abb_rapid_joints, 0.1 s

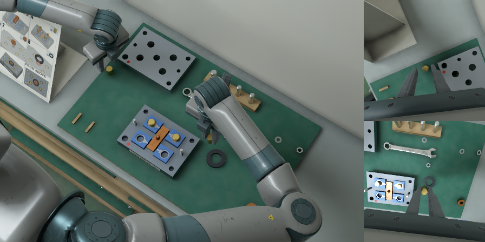R joints 62 44 -75 116 69 -95 70, 520 -210 148, 0 0 -100, -1 -100 0, 19. L joints 71 34 -96 102 -114 86 -34, 571 198 79, 3 18 -98, 96 -26 -2, 39. Torso joints 829. Base. Camera -10 -527 1658, 32 25 -92, 57 -82 -3
T_ROB_R: MoveAbsJ [61.5,43.6,-74.6,116.4,69.1,-94.5,69.7], vmax, fine, tool0;
T_ROB_R: g_MoveTo 19.3;
T_ROB_L: MoveAbsJ [71.1,33.7,-96.2,101.6,-114.4,86.4,-33.6], vmax, fine, tool0;
T_ROB_L: g_MoveTo 39.4;
Set_torso [829.3];
Set_base [0.0,0.0,0.0];

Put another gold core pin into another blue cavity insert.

T_ROB_R: MoveAbsJ [59.7,38.7,-76.0,122.0,67.0,-97.3,79.4], vmax, fine, tool0;
T_ROB_R: g_MoveTo 10.2;
Set_base [0.1,0.0,0.0];
